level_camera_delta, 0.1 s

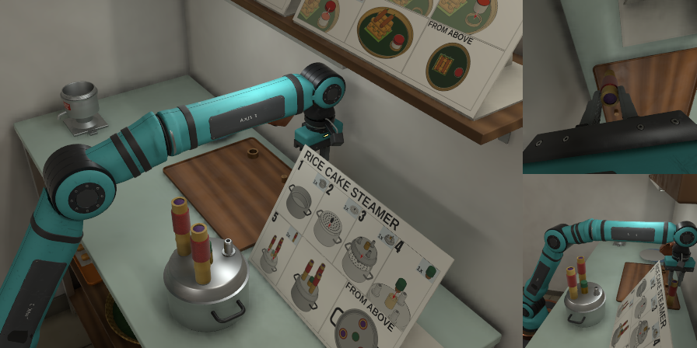R 126 840 1179, 0 100 0, -81 0 -59, 29. Camera 968, -1 59 81, 100 1 0

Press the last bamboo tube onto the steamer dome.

R500489500500500500471
